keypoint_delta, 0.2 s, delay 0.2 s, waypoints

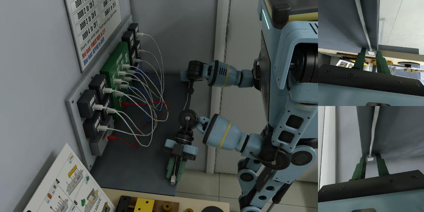R 120 813 1326, -6 71 70, -100 0 -8, 27. L 11 814 688, -30 70 -64, 90 0 -43, 27. Base. Camera 1630, -3 59 81, 100 5 0

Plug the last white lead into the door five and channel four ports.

R500500500473500498527500502 L500500500476500512524500489 B501500500
